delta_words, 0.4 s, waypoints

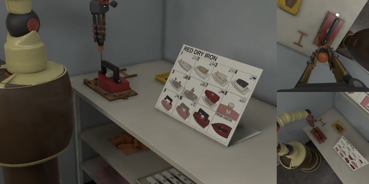R -177 458 1867, 1 100 0, -45 0 -89, 31. Base. Camera 701, 0 37 93, 100 -1 0

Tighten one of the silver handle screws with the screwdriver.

R down 6 ccw 12 close 9 B500500500
